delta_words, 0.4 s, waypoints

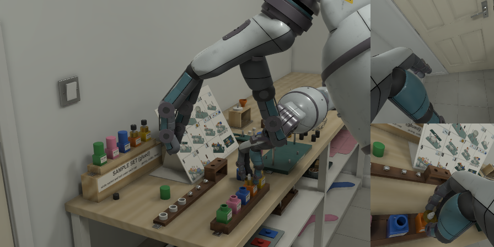R 199 649 1390, 0 100 0, -46 0 89, 19, tips 19 37 152, 34 80 155, 9 73 153. L 50 215 596, 0 100 0, 100 0 -3, 119, tips 21 14 152, 30 -130 154, 6 -130 154. Base. Camera 733, -1 31 95, 100 3 0

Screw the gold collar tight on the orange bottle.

R left 1 near 2 tipaway 0 open 2t500499500i500501500m500501500 L right 0 tipaway 0 B500500500
